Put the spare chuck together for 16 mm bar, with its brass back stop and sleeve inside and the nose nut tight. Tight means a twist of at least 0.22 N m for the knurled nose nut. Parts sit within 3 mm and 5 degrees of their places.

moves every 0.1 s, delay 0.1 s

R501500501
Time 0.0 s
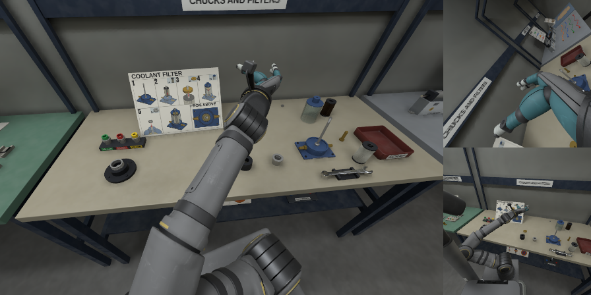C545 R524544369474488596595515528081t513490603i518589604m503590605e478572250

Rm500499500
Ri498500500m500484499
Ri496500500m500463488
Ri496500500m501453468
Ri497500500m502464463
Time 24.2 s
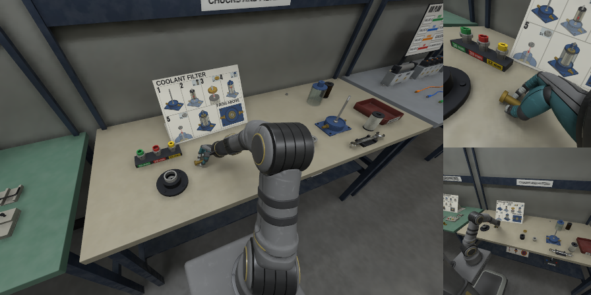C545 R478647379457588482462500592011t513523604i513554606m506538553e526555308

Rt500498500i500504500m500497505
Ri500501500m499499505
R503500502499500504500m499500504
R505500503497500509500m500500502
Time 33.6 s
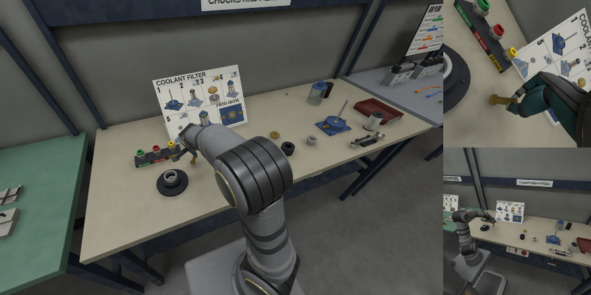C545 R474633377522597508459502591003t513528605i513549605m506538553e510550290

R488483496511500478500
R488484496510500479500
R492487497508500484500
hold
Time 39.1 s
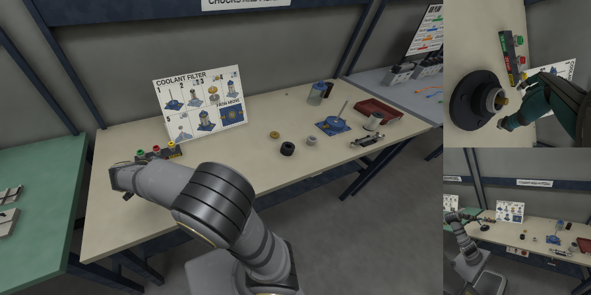C545 R452628354552582524460498592046t513499604i513579605m506537562e498552281

R536481540495513514500
R542487547495515517500
R545490550495515518500
R547492549495515519500
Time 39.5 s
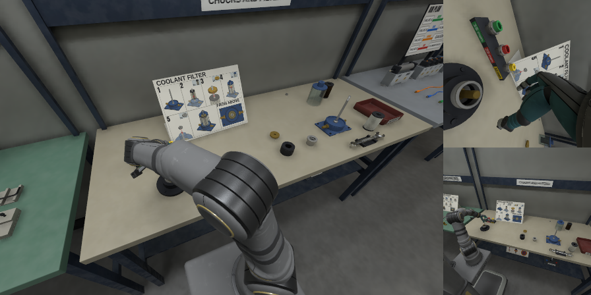C545 R461621364543589515471498596046t513499604i513579605m506537562e504550283

R550493548495516519500
R552494546496516519500
R556495544497516519500
R558496542499515519500
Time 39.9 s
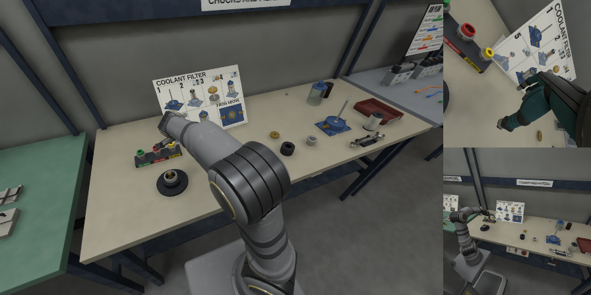C545 R476619379525597504489499599046t513499604i513579605m506537562e509549287

R562496540501515519500
R564497537502516519500
R566498534502516518500
R567499532502516518500
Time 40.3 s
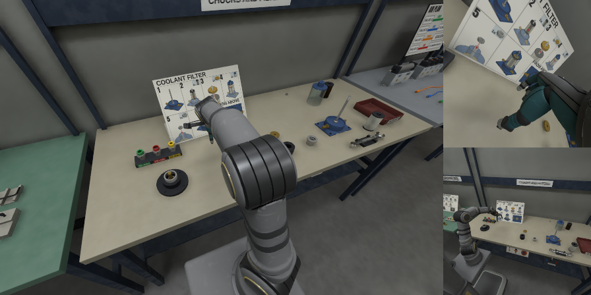C545 R495618391504600501507499600046t513499604i513579605m506537562e513550292

R569500529503516518500
R570502525504515518500
R571503521505515518500
R571503517506515517500
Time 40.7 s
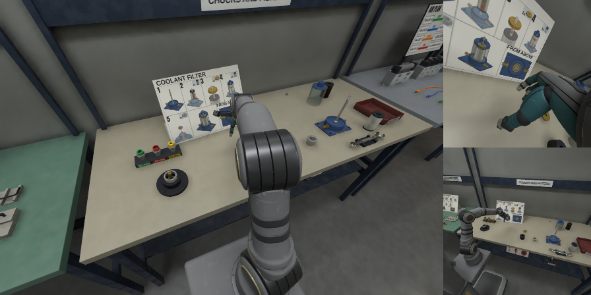C545 R517618401484599505525499597046t513499604i513579605m506537562e517551297

R572504514507515517500
R572505511507515516500
R573506509508515516500
R573506506508515516500e525509516
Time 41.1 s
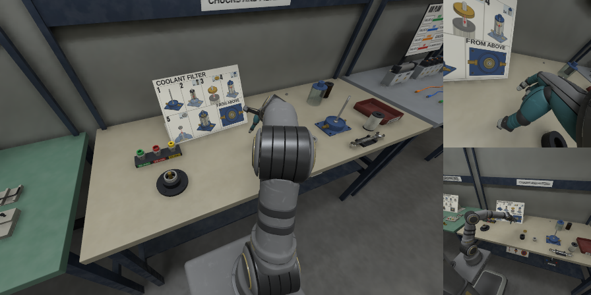C545 R536619405469594514539499592046t513499604i513579605m506537562e525552302

R573507503508515515500
R573507500509514515500
R572508496510514514500
R572509492510514513500
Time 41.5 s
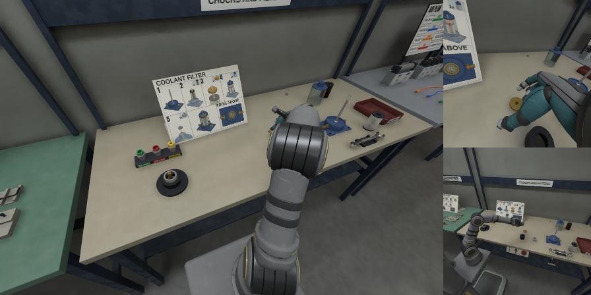C545 R563621407456585530555500583046t513499604i513579605m506537562e534555307

R571509489511514512500
R570510486511514511500
R570510484511514511500
R569511483511514511500
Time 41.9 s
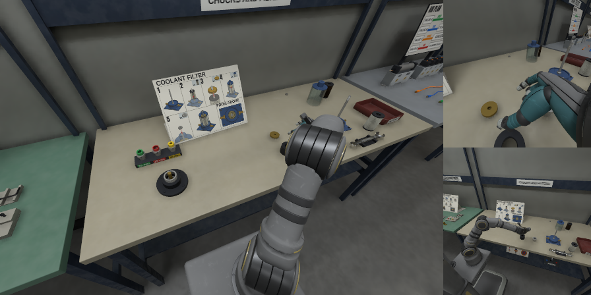C545 R586624404450573546567499574046t513499604i513579605m506537562e544559309

R567514484511513511500
R563518486511513511500
R550522491509510509500
R530523497
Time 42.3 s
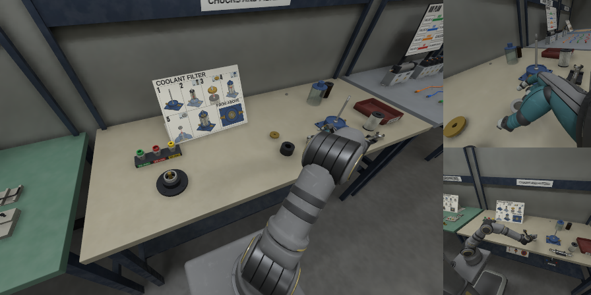C545 R605627399450562560577499564046t513499604i513579605m506537562e555566311

R512519501
R502512502501502500500
hold
R500502500500501500500
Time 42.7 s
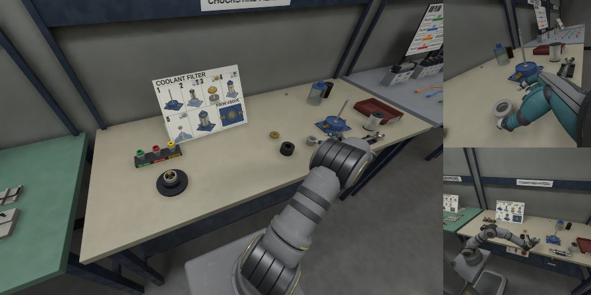C545 R615634398451555568581500559046t513499604i513579605m506537562e561572312

hold
hold
R494505509t500503500i500496500
R490510517
R487515521t500508501i500492501m500500499
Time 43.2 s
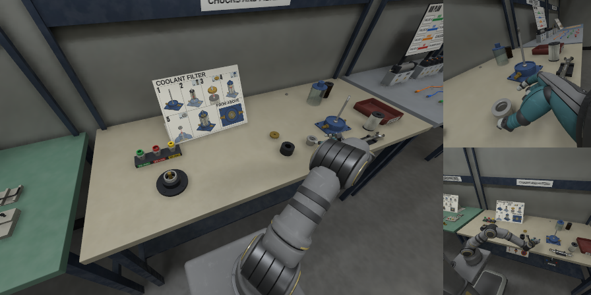C545 R615635398451555568581500558045t513500604i513578605m506537562e561572312

R489516519t500501500i500498500m500500501
R492515513t500505500i500495500m500499500
R494513509t500499500i500502500m500500501
R496509505t500499500
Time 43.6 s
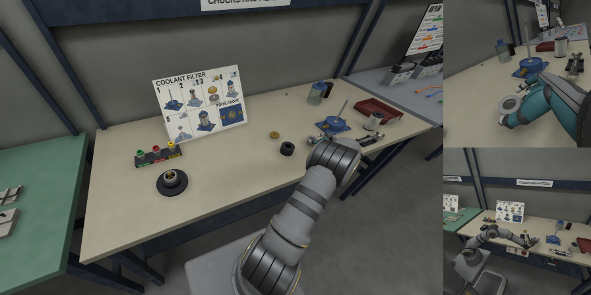C545 R612640404451555568581500558038t513505605i513572605m506537562e561576315

Ri500503500
hold
hold
Rt500501500i500499500
Rt500503500i500496500
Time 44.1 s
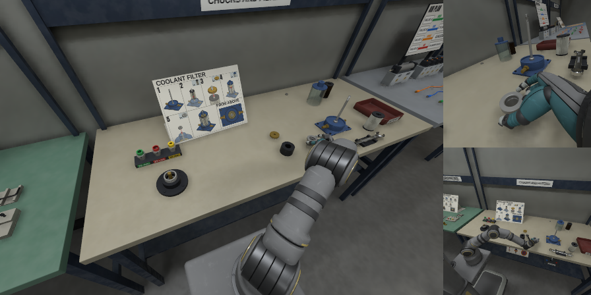C545 R611642406451555568581500558039t513504605i513575606m506537562e561577316

hold
Rt500503500i500496500
Rt500503500i500496500
Ri500496500
Rt500503500i500496500
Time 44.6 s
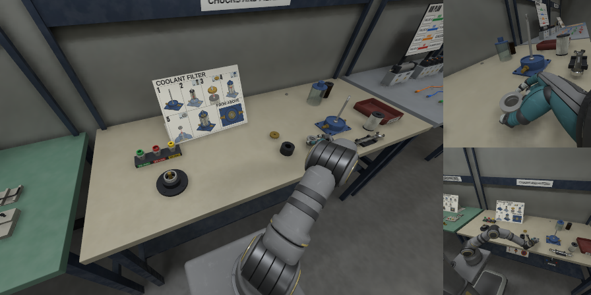C545 R611642406451555568581500558034t513507605i513570606m506537562e561577316

Rt500503500i500495500
Rt500504500i500501500
Rt500499500i500501500
Rt500508499i501491499m500500499
Rt501517497i502480496m500500497
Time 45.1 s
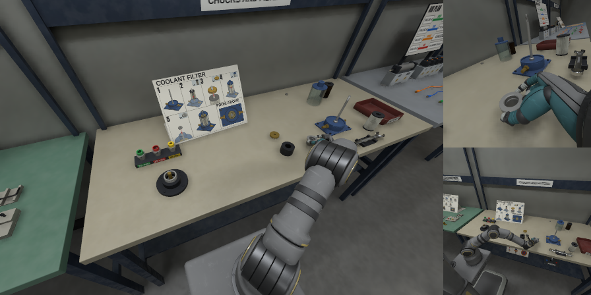C545 R611642405451555568581500558030t513510605i513568606m506537562e561577316

Rt502525495i503474494
Rm500500497
R500498500t502526494i503475493m500500497
R499490500i502475493
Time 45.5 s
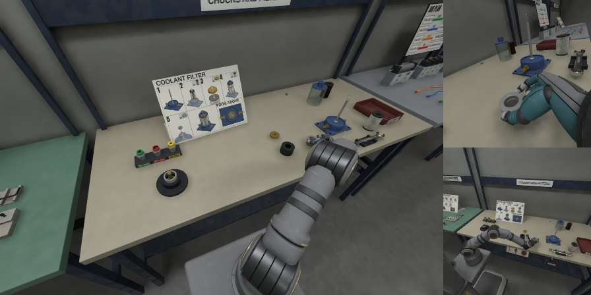C545 R611642405451555568581500558027t513511605i514564605m506537559e561577316

R498480500500499500500m500500497
R488469497500496500500
R476462492500493500500
R461462487500488500500m500500498
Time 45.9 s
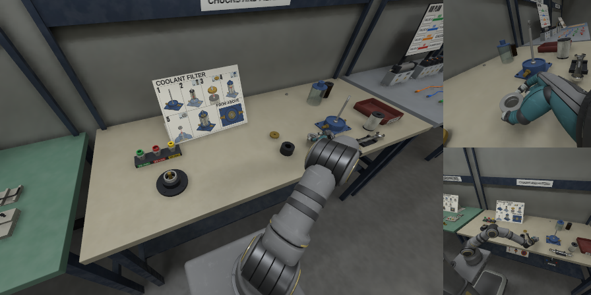C545 R610638405451555567581500559027t512512605i512564605m506537556e560574315

R449466483500484500500
R441474480500481500500
R436480479500480500500m500501498
R434486478500481500500
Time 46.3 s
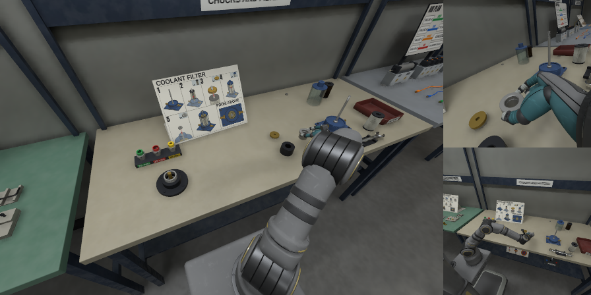C545 R593626400440555558569500572027t512512605i512564605m506537554e553564310

R432490477500482500500
R431493477499483501500
R431495477499482501500
R432496478499482501500
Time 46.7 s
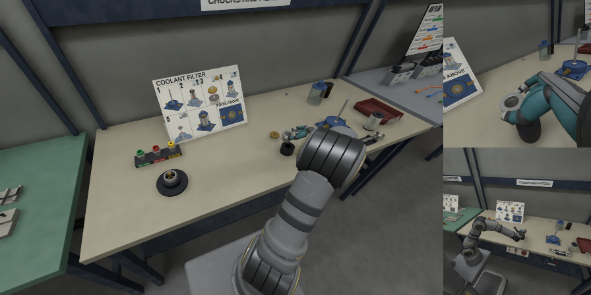C545 R570623393430555545554500584027t512512605i512564605m506538553e546556303

R432496478500481500500
R432496478500481500500
R432496478500481500500
R432496478500481500500
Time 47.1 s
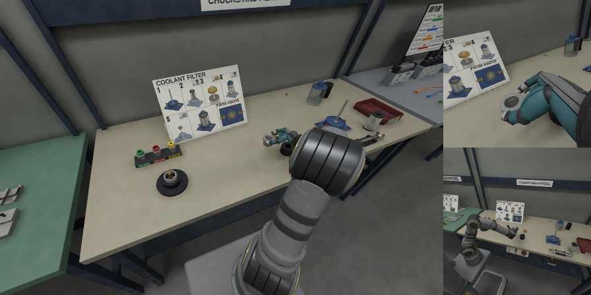C545 R548621385422555530536500593027t512512605i512564605m506538553e539552297

R432496478500481500500
R431496478500481500500
R431497478500481500500
R432496478500482500500
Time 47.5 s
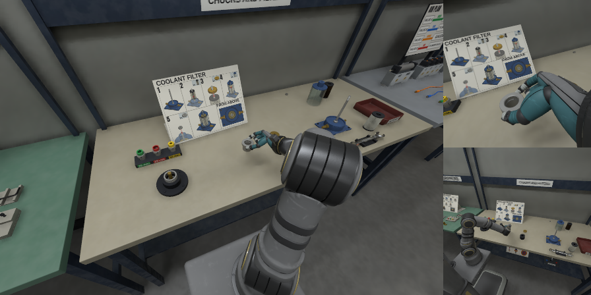C545 R526620378418555514516500599027t512512605i512564605m506538553e534549292

R432496478499482501500
R432496478499482501500
R432496478499482501500
R433496478500483500500
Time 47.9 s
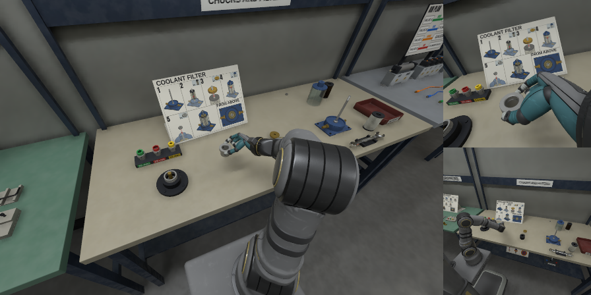C545 R503619371416555496496500600027t512512605i512564605m506538553e529548288

R433496478500483500500
R432496479500484500500
R432495478500483500500
R432494479500482500500
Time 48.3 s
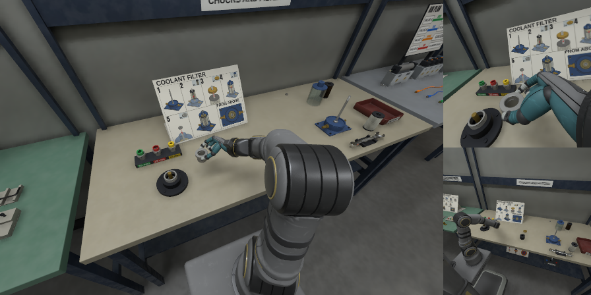C545 R481618364419555481477500597027t512512605i512564605m506538553e526547286

R433495479500481501500
R439503481500482501500
R449512484500485501500
R466519489
